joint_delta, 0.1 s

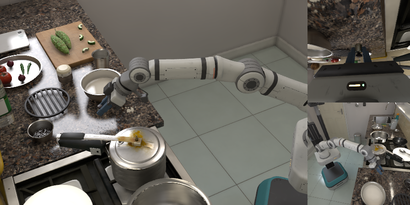R joints -22 56 33 0 50 1, 870 321 83, 62 24 -75, -36 93 0, 22. Torso joints 355. Camera 323 1225 1027, 27 -70 -66, -94 -33 -3

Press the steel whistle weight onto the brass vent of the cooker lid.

R501487513505500493478
